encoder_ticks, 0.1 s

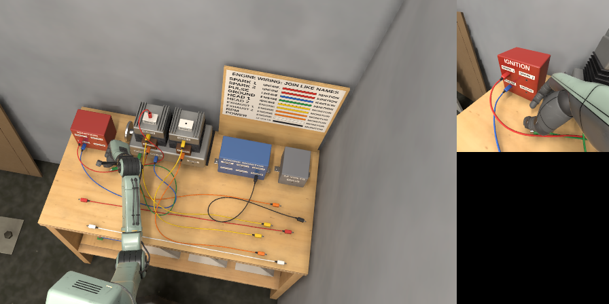R joints -22 25 85 21 -71 17, 653 364 62, -18 47 -86, 96 28 -4, 11, tips 20 34 149, 21 77 150, 8 52 89, -14 49 80. Torso joints 588. Base. Camera 36 -247 1746, 43 8 -90, 30 -95 6
1795,2335,3020,2289,1236,2241,11,20,34,149,21,77,150,8,52,89,-14,49,80,588,0,0,2048

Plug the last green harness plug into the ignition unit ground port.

1777,2309,3021,2241,1286,2300,11,20,35,148,20,78,150,8,52,89,-13,48,79,588,0,0,2048
